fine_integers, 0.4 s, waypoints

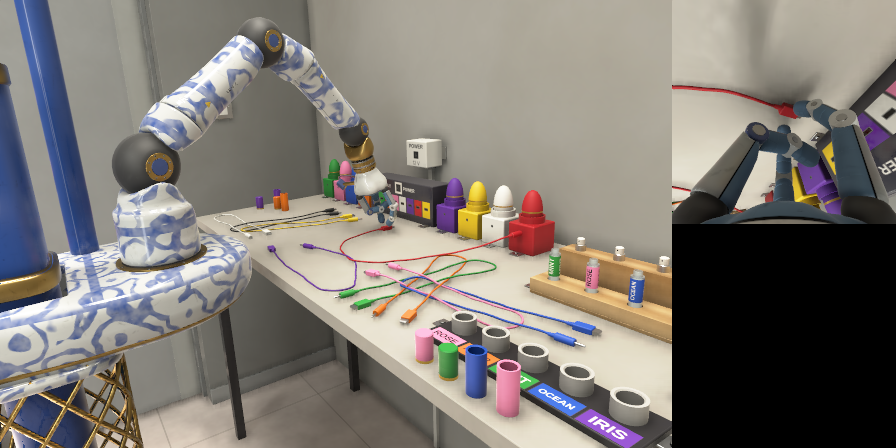R 636 123 27, 26 -2 -96, 96 -9 26, 31, tips 0 28 102, 19 10 147, -18 11 147. Base. Camera -71 -895 360, 47 84 -26, 86 -50 -7
63588,12325,2699,21664,19782,2645,3105,0,2785,10182,1881,1045,14673,-1842,1051,14655,0,0,0

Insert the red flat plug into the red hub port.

63536,12400,1341,21813,19611,2682,3070,0,2753,10191,1874,1041,14677,-1849,1056,14659,13,-1,0
